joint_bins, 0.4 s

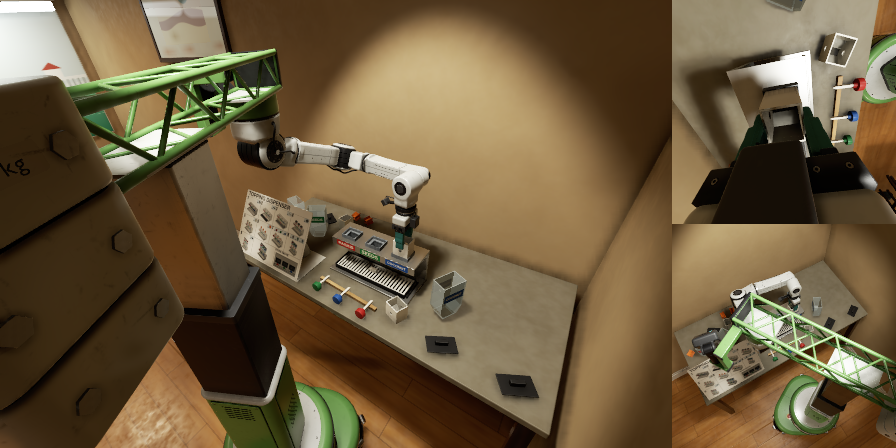R joints 29 68 93 100 -68 -90 -9, 381 -434 222, -1 0 -100, -87 50 1, 50. Torso joints 596. Base. Camera -498 -367 890, 82 16 -55, 14 -99 -8

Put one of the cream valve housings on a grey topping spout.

128 127 129 127 130 129 129 109 128 128 128 128
